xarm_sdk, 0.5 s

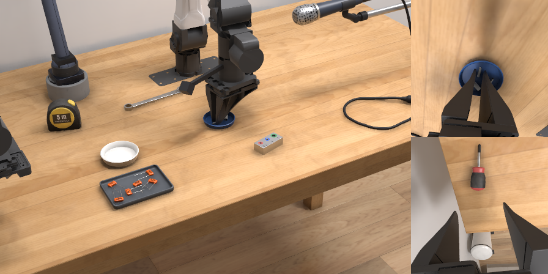R 400 -297 113, -8 -3 -100, 1 100 -3, 75. L 318 226 17, 0 0 -100, -100 -8 0, 13. Camera 1432 -433 819, -73 41 -55, 51 86 -3
right.set_servo_cartesian([400.3, -296.8, 113.3, -178.5, -4.8, 179.5])
right.set_gripper_position(850)
left.set_servo_cartesian([318.0, 226.3, 16.7, -179.9, -0.1, -85.3])
left.set_gripper_position(145)

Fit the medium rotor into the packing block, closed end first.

left.set_servo_cartesian([319.2, 226.1, 47.7, -179.3, 0.0, -101.9])
left.set_gripper_position(144)
